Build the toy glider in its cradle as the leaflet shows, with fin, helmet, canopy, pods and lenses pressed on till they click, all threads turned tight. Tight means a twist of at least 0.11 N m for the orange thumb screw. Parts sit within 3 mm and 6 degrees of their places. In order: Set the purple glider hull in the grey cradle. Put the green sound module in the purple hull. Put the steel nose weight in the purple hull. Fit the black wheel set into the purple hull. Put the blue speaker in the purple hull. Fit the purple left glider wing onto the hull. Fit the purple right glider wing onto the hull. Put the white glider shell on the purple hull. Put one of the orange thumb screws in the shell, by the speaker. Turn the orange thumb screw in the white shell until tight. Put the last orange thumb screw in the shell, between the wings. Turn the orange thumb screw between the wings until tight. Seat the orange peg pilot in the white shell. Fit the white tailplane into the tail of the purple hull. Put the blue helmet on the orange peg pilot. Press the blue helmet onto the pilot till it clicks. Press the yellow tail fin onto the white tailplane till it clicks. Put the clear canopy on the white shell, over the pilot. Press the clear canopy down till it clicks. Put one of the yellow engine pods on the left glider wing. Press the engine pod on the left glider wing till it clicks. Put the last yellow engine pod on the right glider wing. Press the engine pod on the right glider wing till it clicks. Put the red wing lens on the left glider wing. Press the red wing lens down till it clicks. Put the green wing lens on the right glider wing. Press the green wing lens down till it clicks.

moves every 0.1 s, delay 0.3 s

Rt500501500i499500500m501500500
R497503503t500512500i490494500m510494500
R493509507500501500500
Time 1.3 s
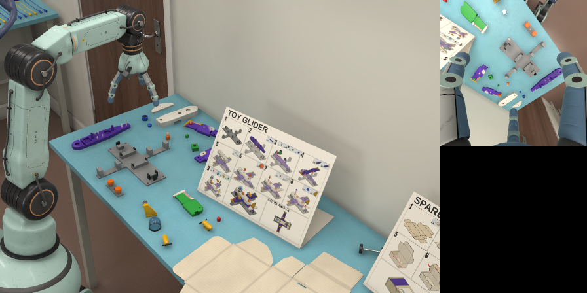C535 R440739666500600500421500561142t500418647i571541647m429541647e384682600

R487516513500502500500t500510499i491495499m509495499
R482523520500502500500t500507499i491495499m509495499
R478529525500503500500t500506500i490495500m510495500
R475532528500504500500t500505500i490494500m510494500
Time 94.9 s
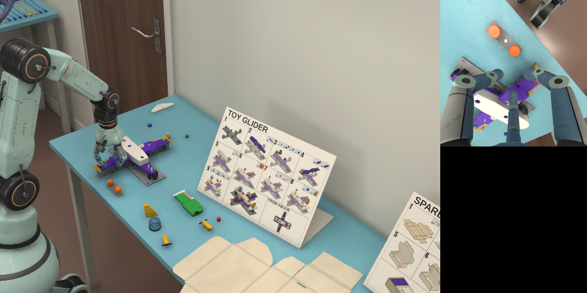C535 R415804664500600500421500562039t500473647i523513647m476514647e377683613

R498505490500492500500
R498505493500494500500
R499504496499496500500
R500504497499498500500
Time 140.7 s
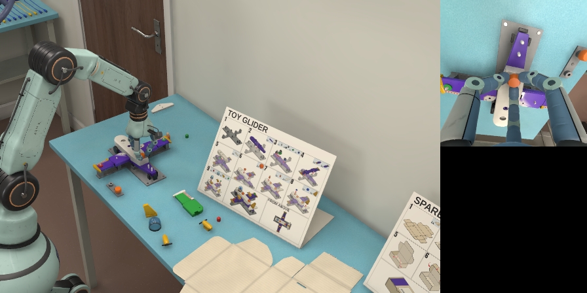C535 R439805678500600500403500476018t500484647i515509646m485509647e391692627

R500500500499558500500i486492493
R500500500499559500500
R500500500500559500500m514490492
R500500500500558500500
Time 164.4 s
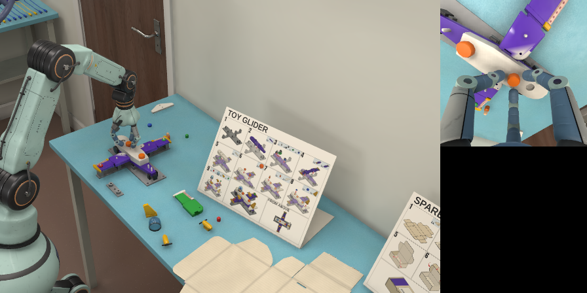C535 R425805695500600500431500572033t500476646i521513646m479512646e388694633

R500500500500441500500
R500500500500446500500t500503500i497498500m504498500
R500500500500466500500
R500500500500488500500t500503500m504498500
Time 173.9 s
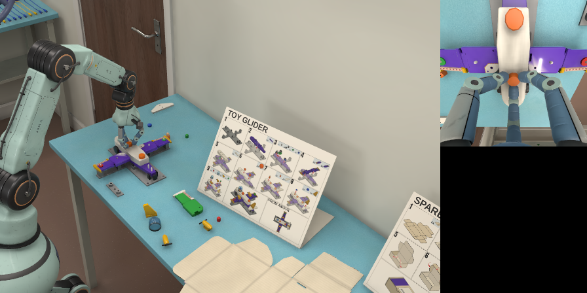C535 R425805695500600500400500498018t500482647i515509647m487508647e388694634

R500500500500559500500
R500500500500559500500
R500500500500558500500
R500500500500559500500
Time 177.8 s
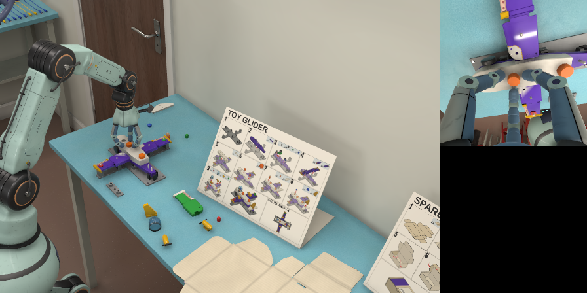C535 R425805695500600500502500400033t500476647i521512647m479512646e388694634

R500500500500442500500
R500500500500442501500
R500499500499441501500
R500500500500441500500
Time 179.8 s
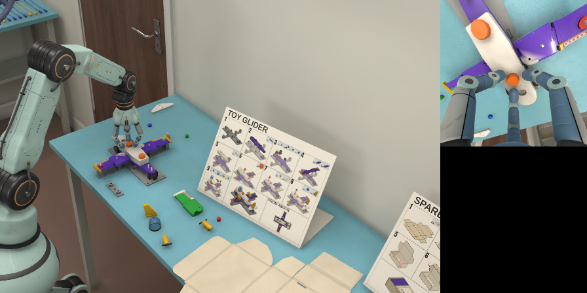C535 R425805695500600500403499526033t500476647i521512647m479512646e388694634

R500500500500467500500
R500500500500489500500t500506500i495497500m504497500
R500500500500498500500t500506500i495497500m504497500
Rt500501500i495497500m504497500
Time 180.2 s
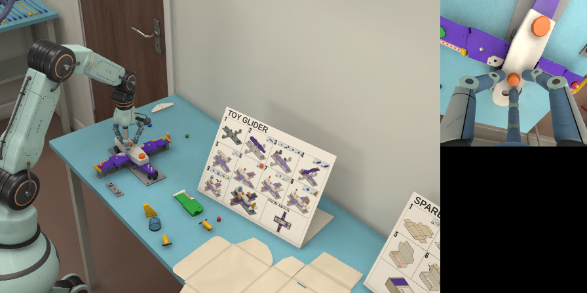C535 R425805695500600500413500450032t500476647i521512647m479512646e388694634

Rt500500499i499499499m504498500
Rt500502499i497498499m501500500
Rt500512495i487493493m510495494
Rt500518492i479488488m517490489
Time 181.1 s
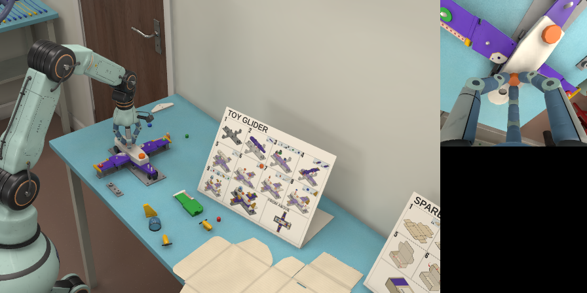C535 R425805695500600500424500435016t500484647i515509647m487508646e388694634

R499502500500559500500
R499502500500558500500t500518491i477486485m518490489
R499503500500559500500t500514493i482489489m513493493
R499503500500559501500t500509496i488492493m507497497
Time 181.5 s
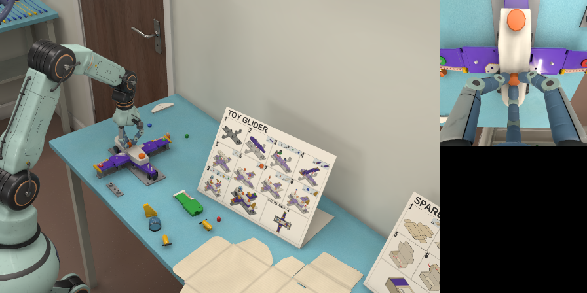C535 R425805695500600500400500496015t500485647i514509647m488507645e388694634

R499503500500554501500t500506497i492494496m503499499
R499503500500535500500
hold
Rt500508497m505499499
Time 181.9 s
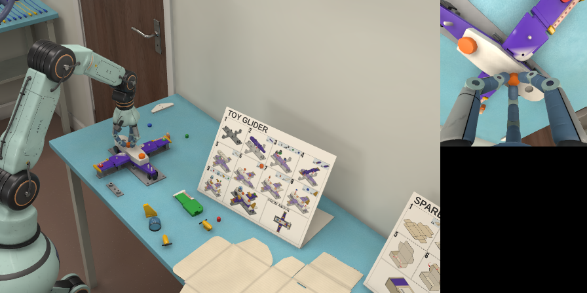C535 R425805695500600500433500574016t500484647i515509647m487507645e388694634

hold
R499503500500504501500
R499503500500525501500
R499503501500547500500
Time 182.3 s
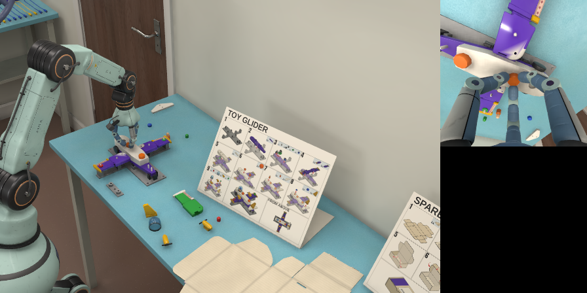C535 R425805695501600500449500586017t500483647i515509647m486507645e388694634

R499503501499557500500
R499503500500555500500
R500503500500535500500i490497496m502494499
R500503501i489500496m501491498
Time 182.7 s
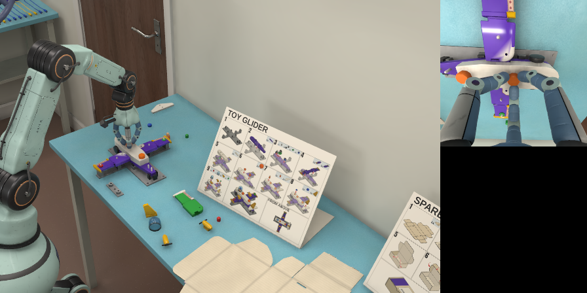C535 R425805695500600500493500600017t500483647i516507647m487509645e388694634

R500503501500503501500
Ri489502496m500490498
R500503501500500500500
Ri488503496m501490498
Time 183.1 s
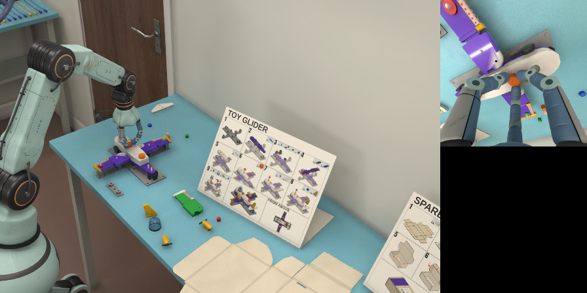C535 R425805695500600500534500594017t500484647i516504647m488511645e388694634

R500503501500504500500
R500503501500523500500
R500503501500540500500
R500503500500531500500
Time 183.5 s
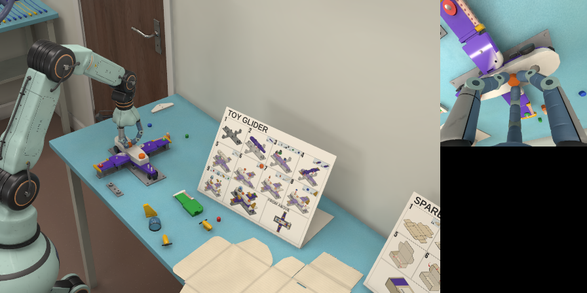C535 R425805695500600500535500594016t500484647i515505647m488511645e388694634

Rt501508497i491502497
hold
R501503500500501501500
hold
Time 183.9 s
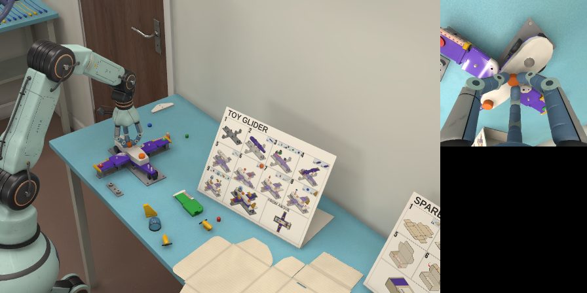C535 R425805695501600500569500572015t500484647i513507646m488511645e388694634

hold
Rt501506498i495500499m503495499
Rt500502499i498500499m501498499
Rt500499500i501500500m499500500
Rt500497500i503502500m497501500
Rt500495500i504503500m495502500
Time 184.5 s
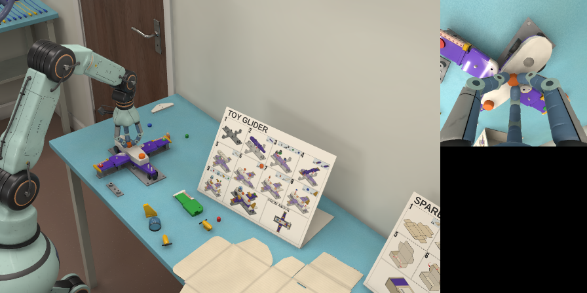C535 R425805695500600500570500572016t500484647i513508646m488511646e388694634

R500503499t500490499i509506500m488504501
Ri509506500m487503501
Rt500492500i506503501m494500501
R500499501t500498500i502501501
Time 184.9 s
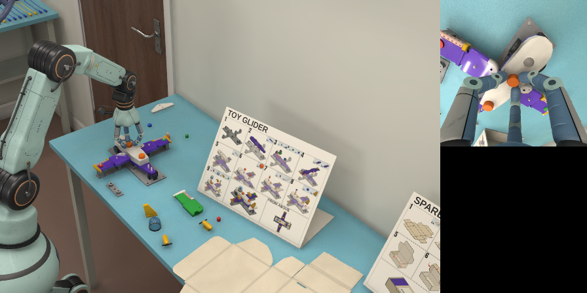C535 R425806695500600500570500571023t500480647i516509646m484513645e389695634

R501492501t500501500
R504485504500501500500
R515486515500504500500
R528490527500507499500
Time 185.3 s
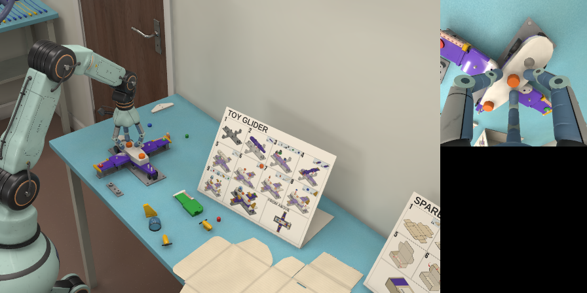C535 R425805695500600500570500571039t500472647i523513647m476514646e388695634

R537496536500508500500
R540500539500509500500t500505500i496497500m504498500
R541502540500510500500
R539504538500509499500t500505500i495497500m504497500
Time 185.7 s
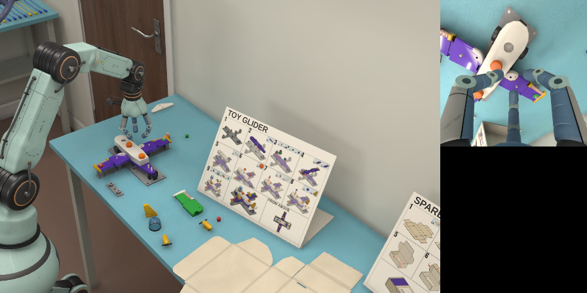C535 R432800701500600500574500567038t500473646i523513647m477514646e391697637

R534513533501508499500t500501500i499500500m501499500
R527521527501507499500t500506498i492496497m507495497
R516522516t500502500i499500500m502499500
R506519507t500507497i491495496m509495496
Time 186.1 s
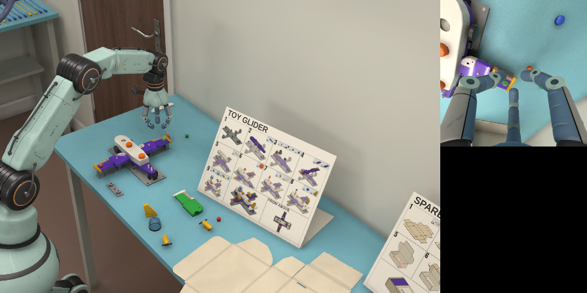C535 R451801720500600499583501555028t500478646i519510647m480511647e402714651

R501510502t500498501i501501501m498501501
Ri503501501m498501501
R500501500
hold
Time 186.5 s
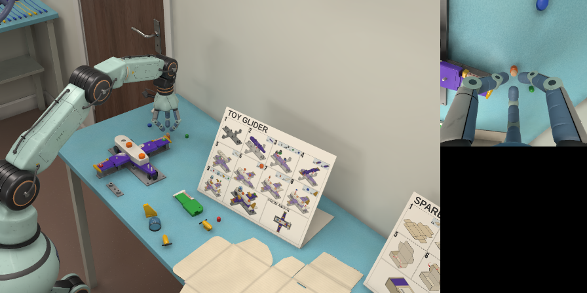C535 R457809726500600500586500551016t500484645i513508645m486508644e407728658

hold
hold
R500506500
R500512500
R500515500
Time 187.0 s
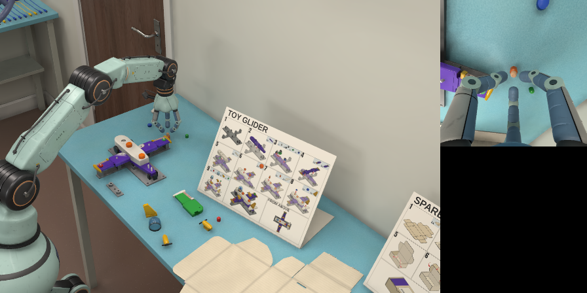C535 R457810726500600500586500551023t500480646i517509646m483510646e407728658

R500513500
R500508499
hold
R500500500
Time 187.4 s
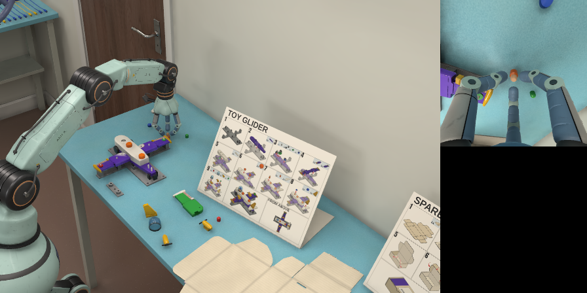C535 R457814726500600500586500551024t500480646i517510646m483510646e408729659

Rt500505500i496498500m503498500
hold
Rt500505500m503498500
Rt500505500i496498500m503498500
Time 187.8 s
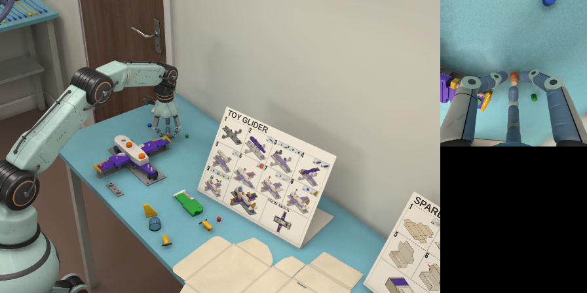C535 R457816726500600500586500551023t500480646i517510646m483510646e408729659

Rt500505500i496498500m503498500
Rt500505500i496498500m504498500
Rt500505500i496498500
Rt500502499i498499499m502499499
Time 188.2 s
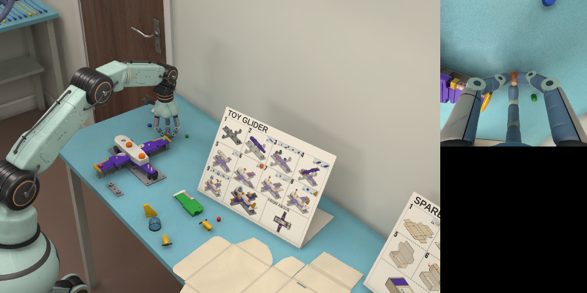C535 R457816726500600500586500551012t500487647i513507646m487507646e408730659

Rt500504497i493496496m506497496
Rt500506496i491495494m508495495
Ri492495495
Rt500505497m507496496
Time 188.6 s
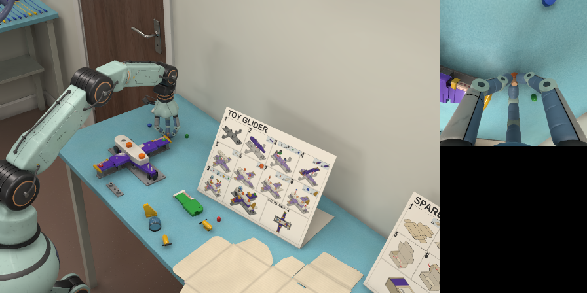C535 R457816726500600500586500551009t500489647i511507647m488507647e408729659

Ri493496496
hold
hold
R498492499
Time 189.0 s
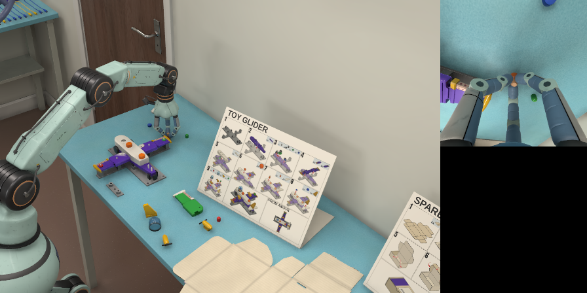C535 R457816726500600500586500551007t500490646i510506646m488506646e408730659

R495483498
R487475492
R476473485
R465477479
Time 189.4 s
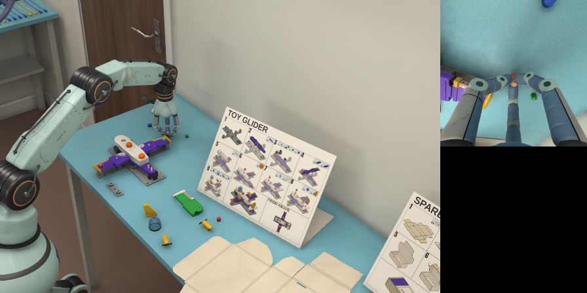C535 R457815726500600500586500551007t500490646i510506646m488506646e408729659

R458484474
R454488471
R453489471
R457492474
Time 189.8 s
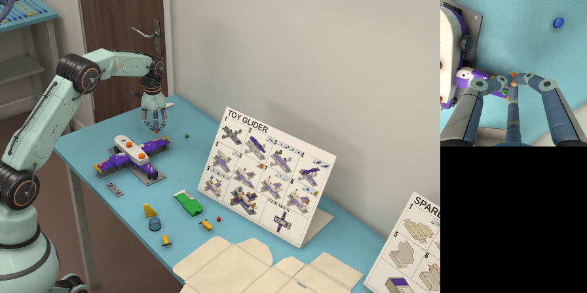C535 R445804719501600500586499551007t500490646i510506646m488506646e401714652

R463495478499501501500
R473500484
R484503490
R493503495
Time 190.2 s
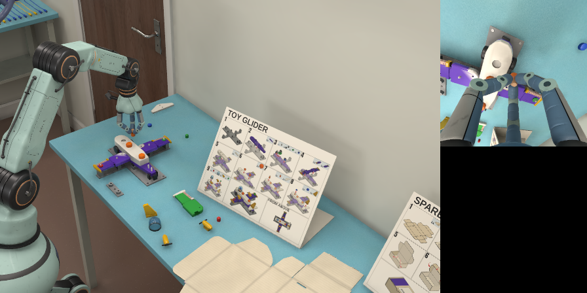C535 R427800708501600500586499551007t500490646i510506646m488506646e390699640

hold
R500500500
hold
hold
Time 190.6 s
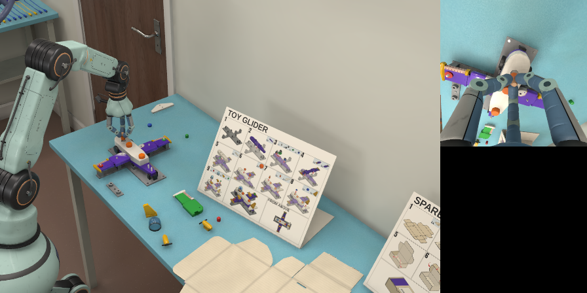C535 R419801703500600500586500551007t500490646i510506646m488506646e386694636

R500503501
R500505501m508497497
R500506501
R500506500
R500505500
R500504500
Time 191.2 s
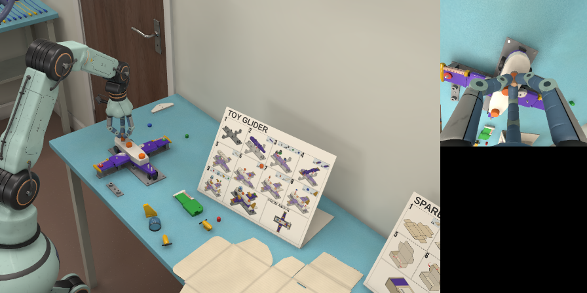C535 R419802703500600500586500551007t500490646i510506646m488506646e386695637

R500503500
hold
hold
Rt500502499i496498498m504498498
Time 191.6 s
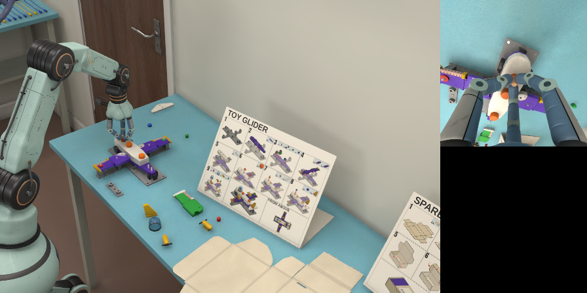C535 R419804703500600500586500551007t500490646i510506646m489506646e387696637

Rt500499500i499500500m501500500
Rt500498500i502501500m498501500
Rt500496500i504502500m496502500
Rt500496500i504502500m496502500
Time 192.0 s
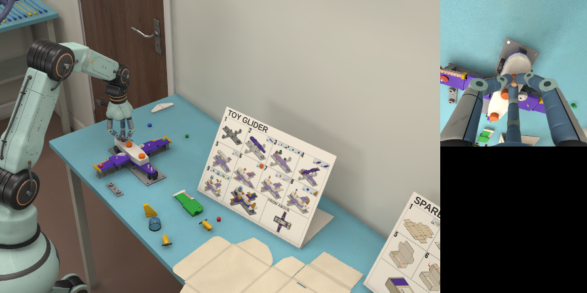C535 R419804703500600500586500551008t500489646i511506646m489506646e387696637

Rt500496500
Rt500497500i502501500m499501500
Ri501501500
R500496500t500498500
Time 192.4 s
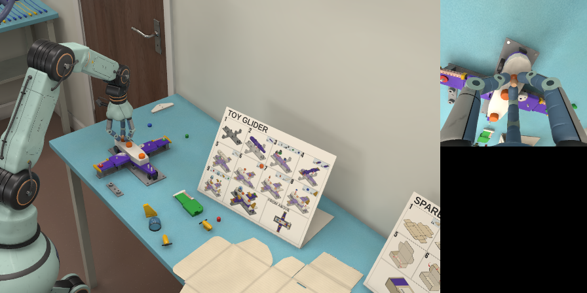C535 R419804703500600500586500551015t500485646i514508646m485508646e387696638

R500491500
R501484503
R503479510
R506480517
